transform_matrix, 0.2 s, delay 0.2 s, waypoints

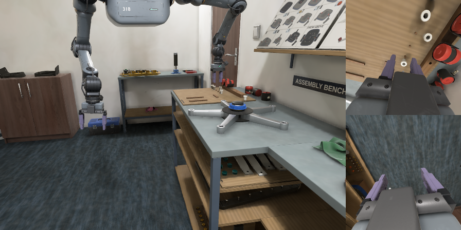R 172 -295 -11, 4 -11 -99, -21 -97 10, 94. L -189 586 100, -1 0 -100, 0 100 0, 42. Base. Camera 1268 -228 363, -91 29 -30, 31 95 -3
right matrix: 0.978 -0.206 0.036 0.172 -0.201 -0.973 -0.113 -0.295 0.059 0.103 -0.993 -0.011; gripper: 0.094
left matrix: -1.000 0.001 -0.005 -0.189 0.001 1.000 -0.003 0.586 0.005 -0.003 -1.000 0.100; gripper: 0.042
base: 0.000 0.000 0.000

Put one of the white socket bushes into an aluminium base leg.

right matrix: 0.978 -0.206 0.036 0.172 -0.201 -0.973 -0.113 -0.295 0.059 0.104 -0.993 -0.011
left matrix: -1.000 0.001 0.003 -0.302 0.001 1.000 0.008 0.622 -0.003 0.008 -1.000 0.096; gripper: 0.039
base: -0.001 0.000 0.000
